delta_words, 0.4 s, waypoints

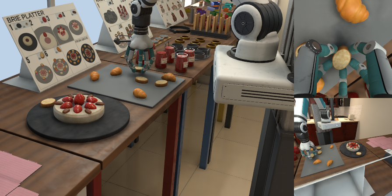R -10 513 1495, 0 100 0, 66 0 75, 39, tips 0 -32 146, 30 -9 146, 12 17 146, -17 24 146, -29 -10 146. Camera 1413, 2 40 92, 100 -4 0

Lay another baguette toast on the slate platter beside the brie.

R left 31 up 35 near 71 cw 6 close 15t500503499i496501499m498498499r502496499l504502499
